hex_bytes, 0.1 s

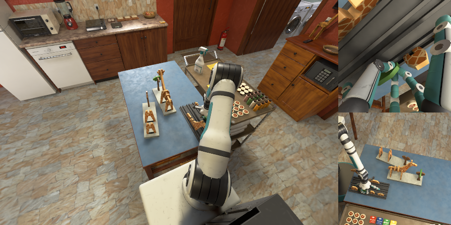R 292 889 674, 11 98 13, 93 -15 34, 11, tips 0 -13 147, 112 -36 130, 8 11 147, -8 12 147, -113 -36 129. Base. Camera 930, 0 78 63, 100 0 0

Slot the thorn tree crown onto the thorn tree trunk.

800800800800800800EEA80086279D8008008007C67AC7A783B7B87A8800800800800800800
